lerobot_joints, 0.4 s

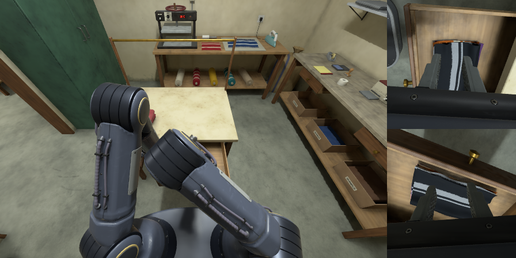R joints -67 71 -43 122 84 18 -66, 356 -35 853, 18 -2 -98, -42 90 -9, 43. L joints -32 49 -33 122 45 4 -126, 426 161 885, 24 0 -97, 97 0 24, 30. Torso joints 595. Base. Head 0 50. Camera 50 1 1605, 64 0 -77, 0 -100 0
{"right_j1.pos": -66.6, "right_j2.pos": 71.0, "right_j3.pos": -42.8, "right_j4.pos": 122.5, "right_j5.pos": 84.5, "right_j6.pos": 18.0, "right_j7.pos": -66.4, "right_grip.pos": 39, "left_j1.pos": -32.2, "left_j2.pos": 49.4, "left_j3.pos": -33.4, "left_j4.pos": 122.0, "left_j5.pos": 45.4, "left_j6.pos": 4.0, "left_j7.pos": -126.2, "left_grip.pos": 28, "t1.pos": 595.2, "forward.pos": 0.0, "left.pos": 0.0, "turn_left.pos": 0.0, "pan.pos": 0.0, "tilt.pos": 49.9}

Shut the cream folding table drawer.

{"right_j1.pos": -66.9, "right_j2.pos": 74.9, "right_j3.pos": -37.3, "right_j4.pos": 121.4, "right_j5.pos": 94.3, "right_j6.pos": 16.0, "right_j7.pos": -55.2, "right_grip.pos": 41, "left_j1.pos": -30.9, "left_j2.pos": 47.7, "left_j3.pos": -34.4, "left_j4.pos": 122.3, "left_j5.pos": 43.9, "left_j6.pos": 4.9, "left_j7.pos": -127.2, "left_grip.pos": 28, "t1.pos": 595.4, "forward.pos": 0.0, "left.pos": 0.0, "turn_left.pos": 0.0, "pan.pos": 0.1, "tilt.pos": 49.9}
